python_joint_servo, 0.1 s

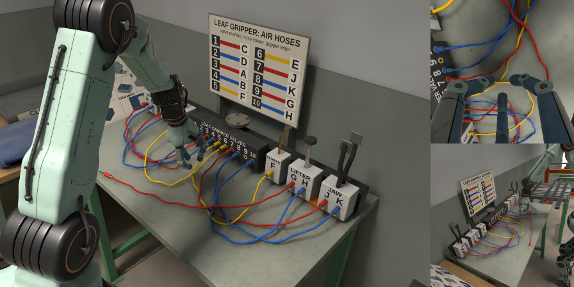R joints -27 20 113 -24 32 -98, 446 183 125, 24 -7 -97, -78 58 -23, 30, tips 0 -23 146, 20 11 147, -20 12 146. Torso joints 290. Base. Camera -113 -495 752, 59 60 -54, 72 -70 0
arm.servo_j([-0.468, 0.352, 1.972, -0.422, 0.566, -1.709])
arm.gripper.move(0.030)
arm.move_thumb(0.000, -0.023, 0.146)
arm.move_index(0.020, 0.011, 0.147)
arm.move_middle(-0.020, 0.012, 0.146)
torso.move(0.290)
base.move(0.000, 0.000, 0.000)

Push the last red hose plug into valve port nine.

arm.servo_j([-0.574, 0.368, 1.932, -0.327, 0.650, -1.907])
arm.gripper.move(0.029)
arm.move_index(0.020, 0.012, 0.146)
